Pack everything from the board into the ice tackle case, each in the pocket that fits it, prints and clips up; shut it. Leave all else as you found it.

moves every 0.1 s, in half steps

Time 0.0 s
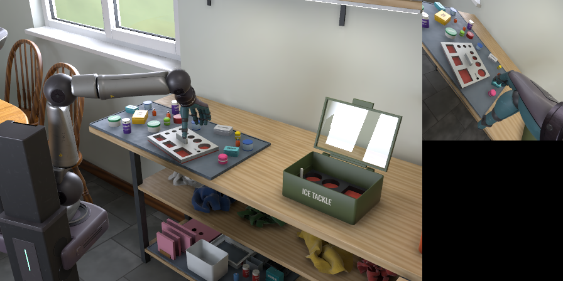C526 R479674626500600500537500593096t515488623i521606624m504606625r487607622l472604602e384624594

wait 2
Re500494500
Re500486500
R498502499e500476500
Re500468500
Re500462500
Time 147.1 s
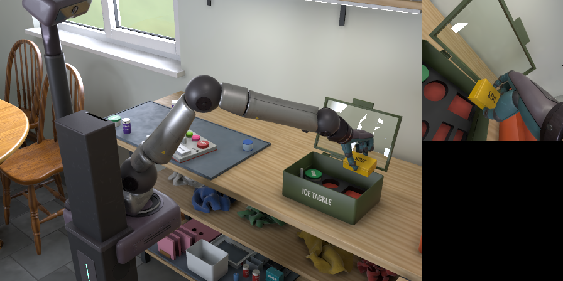C526 R609683579535594497567477571032t515515625i515579626m506545563r490543556l478542551e491614551

hold
hold
R500508494503498503500
R503520490505496506500
R503544490
R501564496
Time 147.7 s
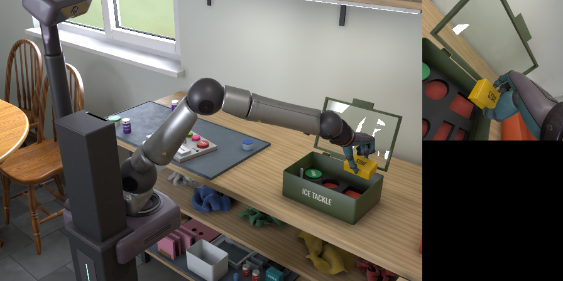C526 R610686578533594499566478572032t515515625i515579626m506545563r490543556l478542551e493616550

R498578499
R496582499500498500500
R496568499
R496552499
R498532499500500500500
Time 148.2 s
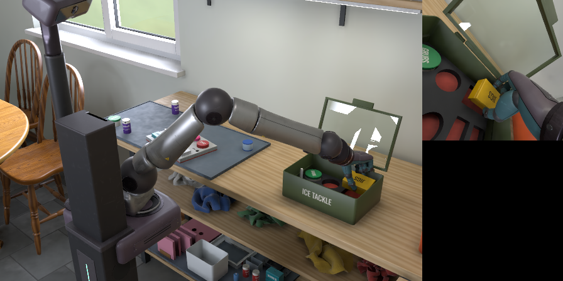C526 R610701578533595499565478572032t515515625i515579626m506545563r490543556l478542551e498621545

R498520501
R498512501
R496510499
R498506493
R498506487
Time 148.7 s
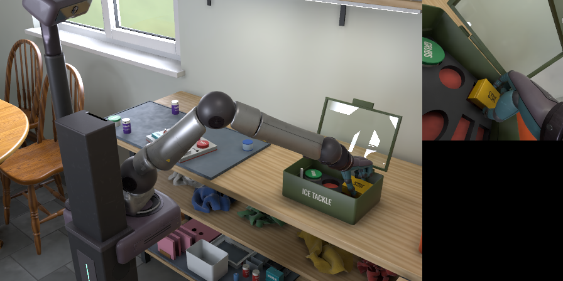C526 R610705577532595499565478572032t515515625i515579626m506545563r490543556l478542551e499623544

R497506489499500498500
R495510494495502494500
R495512503492502491500
R496514507492502491500
R496510505493502494500
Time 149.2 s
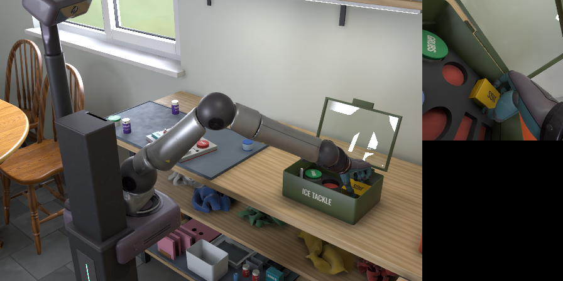C526 R610707577536593496565478573032t516515625i516579626m506545563r490543556l478542551e499623543

hold
R498504501499500498500
hold
hold
hold
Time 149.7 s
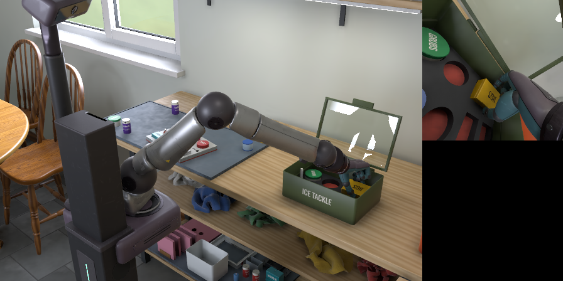C526 R610707577537593494565478573032t515515625i515579626m506545563r490543556l478542551e499623543

R498488499
R498470499
R498444501502500501500
R497424503
R496412505504500501500
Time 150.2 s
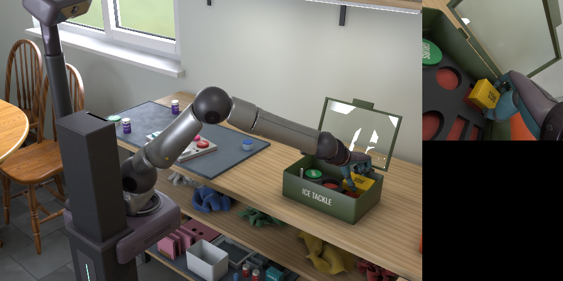C526 R610699578537593495565478572032t515515625i515579626m506545563r490543556l478542551e496620546

R494410505503500503500
R494414505505502504500
R495422503
R494438505
R496454501
